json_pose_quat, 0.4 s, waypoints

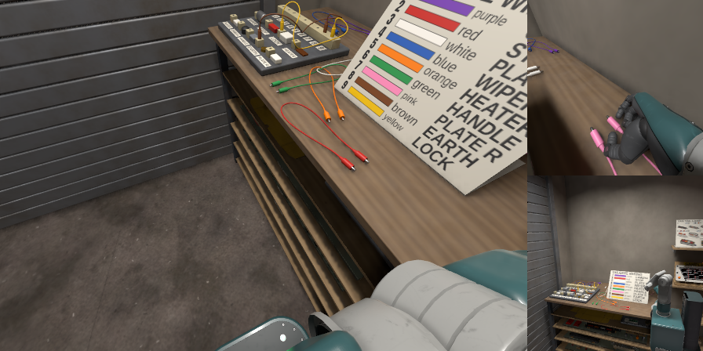R 365 -801 849, 48 24 -84, 46 -89 1, 16, tips 17 25 106, 18 69 107, 6 43 74, -10 40 66, -21 40 60. Base. Head -25 52. Camera 119 -38 1219, 56 -26 -79, -42 -91 0
{"arm": {"position": [0.365, -0.801, 0.849], "rotation": [0.063, -0.933, -0.228, -0.273], "gripper": 0.016, "thumb": [0.017, 0.025, 0.106], "index": [0.018, 0.069, 0.107], "middle": [0.006, 0.043, 0.074], "ring": [-0.010, 0.040, 0.066], "little": [-0.021, 0.040, 0.060]}, "base": [0.000, 0.000, 0.000], "head": [-0.437, 0.906]}

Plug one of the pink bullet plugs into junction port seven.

{"arm": {"position": [0.364, -0.801, 0.846], "ring": [-0.010, 0.041, 0.066]}, "head": [-0.436, 0.906]}
